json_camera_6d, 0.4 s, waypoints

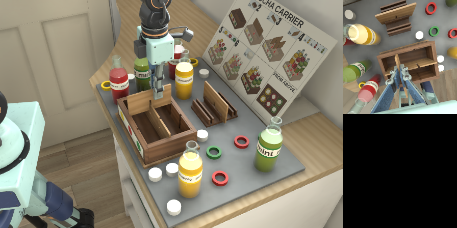R -40 -63 959, 0 73 68, 43 62 -66, 4. Base. Camera 738, 0 -73 -68
{"arm": {"position": [-0.040, -0.063, 0.959], "rotation": [0.902, -0.291, 0.319, 0.432, 0.616, -0.659], "gripper": 0.004}, "base": [0.000, 0.000, 0.000]}

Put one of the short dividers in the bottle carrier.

{"arm": {"position": [-0.040, -0.041, 0.980], "rotation": [0.902, -0.291, 0.320, 0.432, 0.616, -0.659], "gripper": 0.000}, "base": [0.000, 0.000, 0.000]}
